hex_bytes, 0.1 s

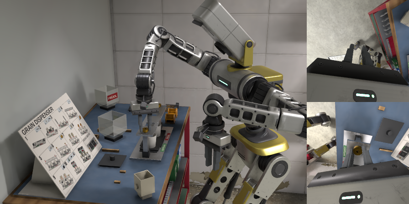R -54 690 1539, 0 100 0, -98 -1 -22, 25. L 176 652 1151, 0 100 0, -58 0 81, 24. Base. Camera 1628, -1 35 94, 100 3 0

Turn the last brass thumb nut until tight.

800800800800800800ADC800800800800800800C73800800800
